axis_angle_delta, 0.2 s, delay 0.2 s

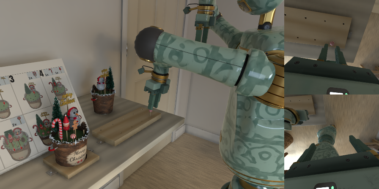R 279 -222 1171, 0 0 -100, -17 -99 0, 110. L 437 -86 915, 15 -5 -99, -41 -91 -2, 24. Camera 240 799 1289, 25 -91 -34, -96 -29 5

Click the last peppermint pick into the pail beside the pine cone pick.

right position: 0.0 0.0 0.0
left position: 0.3 0.0 -0.5; rotation: -0.14 0.99 -0.03 0.5
